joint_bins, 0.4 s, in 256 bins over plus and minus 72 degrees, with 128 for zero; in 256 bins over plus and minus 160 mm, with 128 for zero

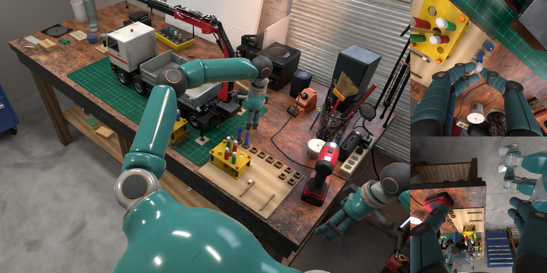R joints 118 100 -62 134 124 -78 -108, 360 -191 989, 4 33 -94, -99 12 0, 110, tips 0 -64 146, 12 63 147, -12 63 147. L joints 138 56 -106 70 -61 87 64, 608 189 945, -5 1 -100, 89 45 -4, 4, tips 0 11 146, 12 -13 146, -12 -6 146. Torso joints 366. Base. Camera -227 -184 1735, 60 41 -69, 57 -82 0

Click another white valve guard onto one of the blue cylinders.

128 128 128 128 128 128 128 222 128 128 128 128 128 128 128 128 128 127 128 128 129 127 126 128 0 128 128 128 128 128 128 128 128 128 128 128 128 128
